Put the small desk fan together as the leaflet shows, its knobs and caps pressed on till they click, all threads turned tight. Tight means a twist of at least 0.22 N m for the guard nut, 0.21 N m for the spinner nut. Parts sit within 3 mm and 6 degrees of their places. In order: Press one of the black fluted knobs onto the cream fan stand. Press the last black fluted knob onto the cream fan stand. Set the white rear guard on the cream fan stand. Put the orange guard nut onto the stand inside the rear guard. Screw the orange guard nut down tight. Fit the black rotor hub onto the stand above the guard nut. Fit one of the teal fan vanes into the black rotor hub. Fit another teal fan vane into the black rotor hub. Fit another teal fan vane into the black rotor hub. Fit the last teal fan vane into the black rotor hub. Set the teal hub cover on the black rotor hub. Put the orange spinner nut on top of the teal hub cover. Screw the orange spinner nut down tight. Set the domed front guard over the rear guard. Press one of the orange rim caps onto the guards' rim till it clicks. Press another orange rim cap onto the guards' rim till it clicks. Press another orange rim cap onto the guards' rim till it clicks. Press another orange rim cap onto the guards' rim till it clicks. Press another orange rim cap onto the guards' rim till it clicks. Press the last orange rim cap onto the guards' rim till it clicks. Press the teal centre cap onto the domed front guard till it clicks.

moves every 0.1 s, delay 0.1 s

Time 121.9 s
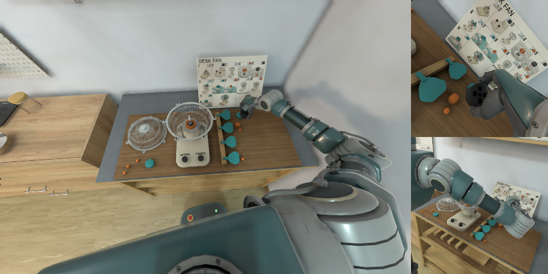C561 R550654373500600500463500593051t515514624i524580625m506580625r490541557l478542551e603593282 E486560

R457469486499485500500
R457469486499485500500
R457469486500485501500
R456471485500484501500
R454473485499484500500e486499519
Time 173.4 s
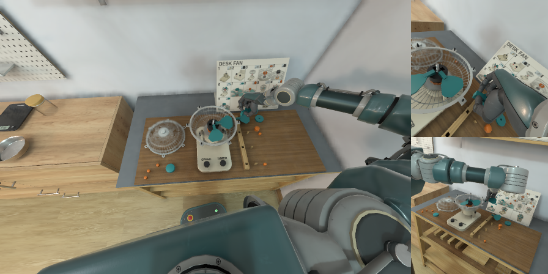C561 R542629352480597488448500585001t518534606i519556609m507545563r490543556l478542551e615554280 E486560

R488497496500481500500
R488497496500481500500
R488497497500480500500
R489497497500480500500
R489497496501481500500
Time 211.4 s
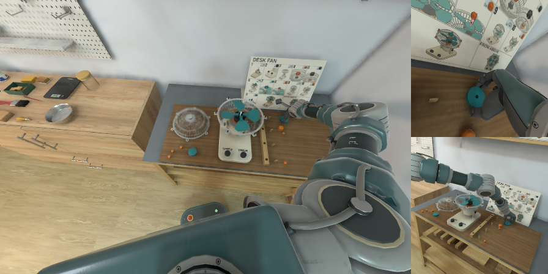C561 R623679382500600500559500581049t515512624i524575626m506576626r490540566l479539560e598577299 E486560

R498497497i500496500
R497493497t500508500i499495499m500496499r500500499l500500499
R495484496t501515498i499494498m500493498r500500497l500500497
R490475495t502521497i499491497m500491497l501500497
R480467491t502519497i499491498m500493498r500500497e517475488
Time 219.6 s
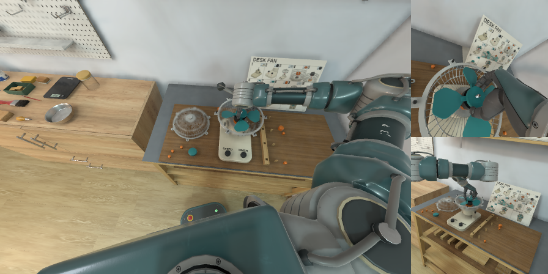C561 R543633357500600500559500581050t514511624i524576626m506577625r490543556l478542551e600559302 E486560

R499487499t501495500r500498506l501497503
R500480498t501498500r500499505l501498505
R504475498r500499503
R519478500499501500500r500500502
R536485502499502500500t500501500r500500502l500500502
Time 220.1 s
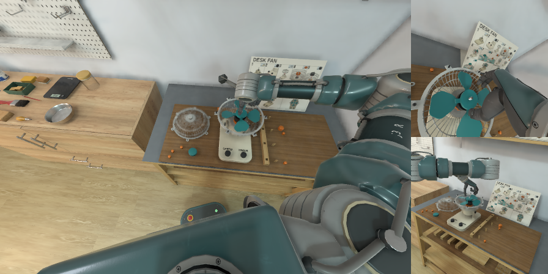C561 R546623357500600500559500580063t515507624i524585626m506585625r490541562l479539556e604555298 E486560

R548494503500503500500r500500502
R552501503500503500500r500500502l500500502
R552508503500503500500r500500502l500500502
R550512503501503499500
R548519503501502499500r500499501
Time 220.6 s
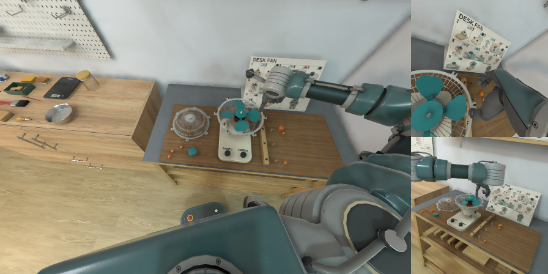C561 R573625360500600500564500577062t515508624i524585626m506585625r490541565l479539559e614556282 E486560

R545526502500502500500r500499501
R540533501500502500500
R536538502501502499500
R532541502501502499500e499503504
R530542501
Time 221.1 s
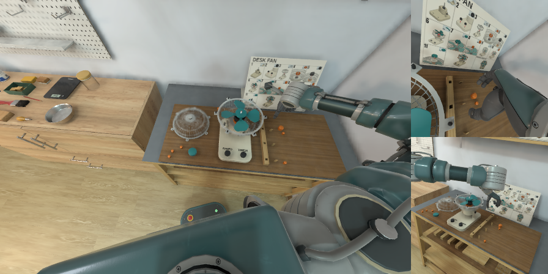C561 R595644362500600500566500575062t515508624i524585626m506585625r490540566l479539559e616558278 E486560

R529541502501502500500
R529541500
R525535500
R520528500500501499500
R514520500
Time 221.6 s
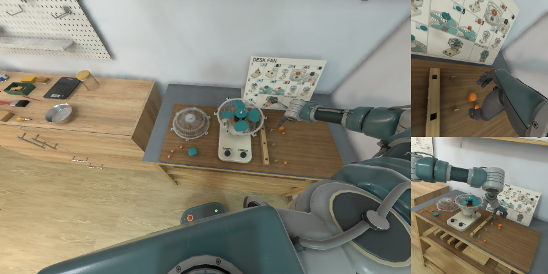C561 R609664364500600500568500573062t515508624i524585626m506585625r490540566l479539559e613562283 E486560

R508513500501501500500
R504505499
hold
hold
hold
hold
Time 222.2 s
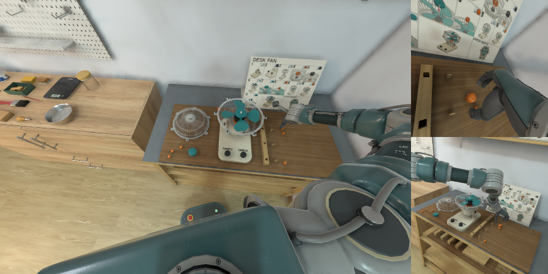C561 R611668364500600500569500573062t515508624i524585626m506585625r490540566l479539559e612564285 E486560

R501509499t500506500i500495500m500495500
R502518499i500490500m500490500
R502521499i500494500m500495500e490510515
R501519499500500499500t500504500i500495500m500495500
R500514499t500504500i500498500
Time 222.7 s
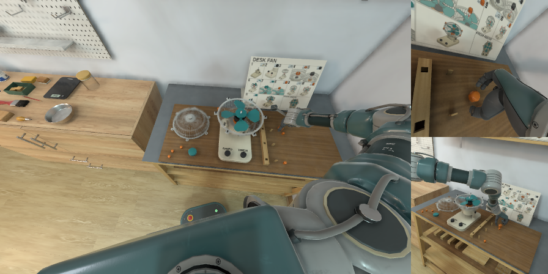C561 R612676364500600500569500573049t515514624i524578626m506578625r490540566l479539559e608567289 E486560

R499510497t500504500m500497500
R499504498t500504500i500497500
R499502498t501515498i499492499m500493499r500500498l500500498
Rt502525495i499487497m500488497r500500497l501500497
hold
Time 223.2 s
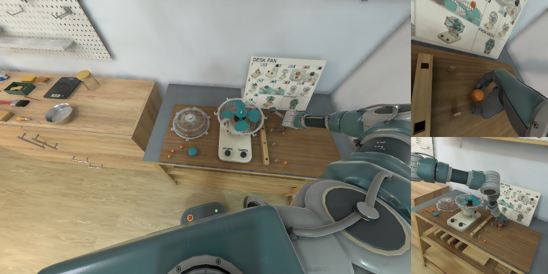C561 R613679364500600500569500572030t515525623i523569625m506570624r490540564l479539558e608569291 E486560

Rt500493501i501506501m500506501r500500502l500500502
Rt499486502i501510501m500510502r500500502l500500502
Rt499484502i500511501m500510502
Rt499485502i500509501m500503501r500500501l500500501
Rt499486502i500503501
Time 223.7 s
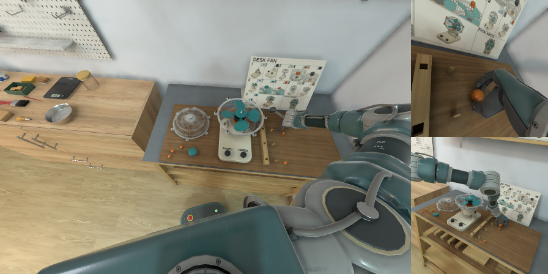C561 R613679364500600500569500572040t515523624i524578625m506577625r491540565l479539559e608569290 E486560

R499499499500500500500t500486501i500498500
Rt500487501i500496500m500499500
R499500498
Rt500496500
Rt500499500
Rt500501500
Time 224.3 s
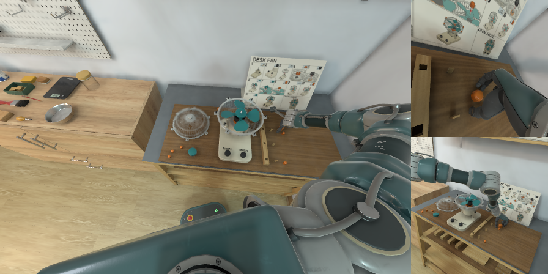C561 R613678364500600500569500572049t515511625i524575626m506576625r491540566l479539559e608568290 E486560

Rt500502500
R498501497t500503500
R498502496t500504500
R498503496t500505500
Rt500504500
Rt500504500
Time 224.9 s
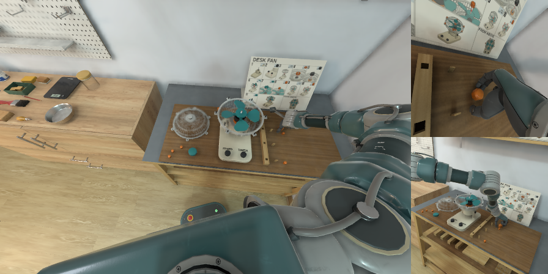C561 R612679364499600500569500572045t515515625i524575626m506576625r491540566l479539559e608569291 E486560

Rt500504500
R500502499i500497500m500497500
R500499499t500506500i500494500m500495500
R500497499m500495500
R500496499t500507500i500494500m500495500
Rt500506500i500494500m500495500
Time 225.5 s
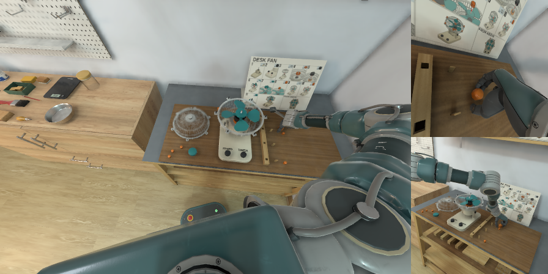C561 R612678364500600500569500572035t515520625i524570626m506571625r491540566l479539559e608568290 E486560

Rt500506500i500494500m500495500
Rt500506500i500494500m500495500
R499499499t500506500i500494500m500495500
Rt500501500i500499500m500494500
Rt500506498i499497499m500498499
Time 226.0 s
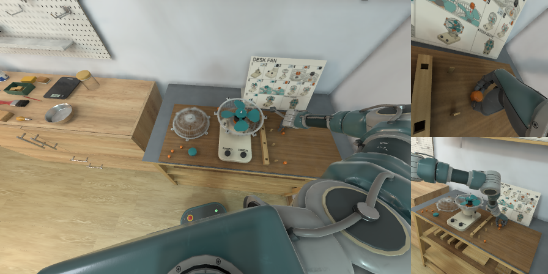C561 R612678364500600500569500572023t515526625i524563626m506564626r491540566l479539559e608568289 E486560

Rt501513496i499494497m500496497r499501498l500500498
Rt502519494i499492497m500495496r500500497l501500497
Rt501514497i499493498m500495498
Rm500494498r500500497l501501497
Rt501513497i498492498r500500497
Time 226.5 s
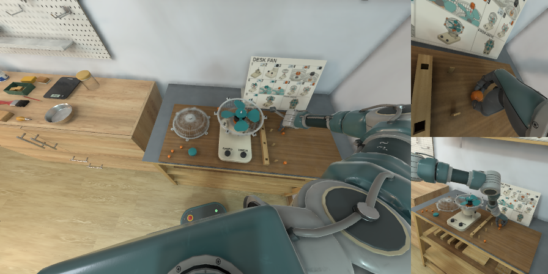C561 R612678364500600500569500572021t515527624i524563626m507565625r490540563l479539557e608568289 E486560

Rl500500498
Rt502514496m499493498r500500497l500500498
R499497499t502515496l500500498
R499493499r500501497l500501498
R497483498500499500500i499491497m500493497l500501498
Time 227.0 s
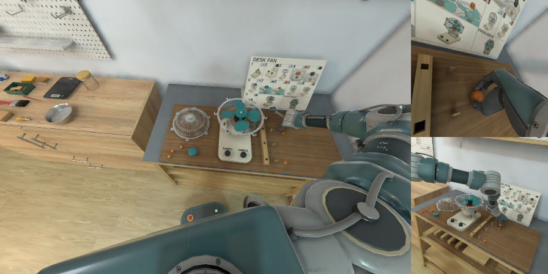C561 R612677364500600500569500572021t515527624i524563626m506564625r490540559l479540553e609567289 E486560

R492473497500497500500t502516496
R483462497500493500500r499501498l500501499
R475456497500489500500t503517495m500493497l500501499
R470454496500486500500t503518495i498491497m500492497
R467454496500485500500r500502499
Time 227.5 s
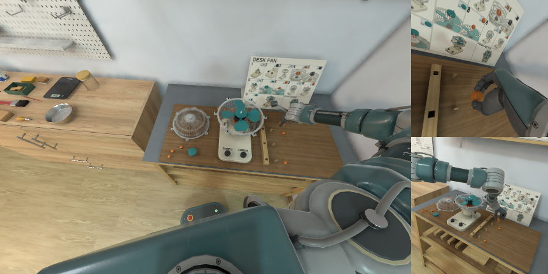C561 R604659363501600501559499580021t515527625i524563625m506564625r490542556l478542551e615560279 E486560

R466454496499485500500
R465455496499484501500
R463458496500483501500
R461462496500482500500
R460469496500481500500
